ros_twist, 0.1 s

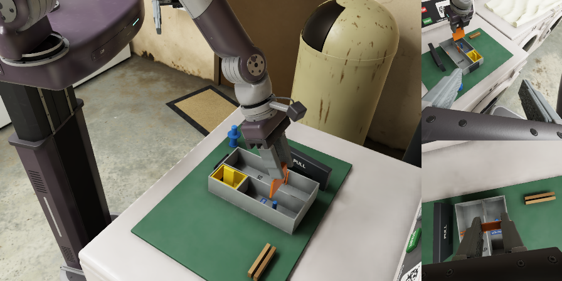R 567 -182 150, 43 -14 -89, -33 -94 0, 31. L 275 61 315, 32 -75 -58, -93 -37 -4, 94. Camera 578 -749 680, -21 74 -64, 96 27 0

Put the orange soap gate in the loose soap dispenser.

right_twist: {linear: {x: 0.013, y: 0.140, z: -0.033}, angular: {x: 0.00, y: 0.00, z: 0.00}}
right_gripper: {position: 0.024}
left_twist: {linear: {x: 0.000, y: 0.000, z: 0.000}, angular: {x: 0.00, y: 0.00, z: 0.00}}
left_gripper: {position: 0.094}
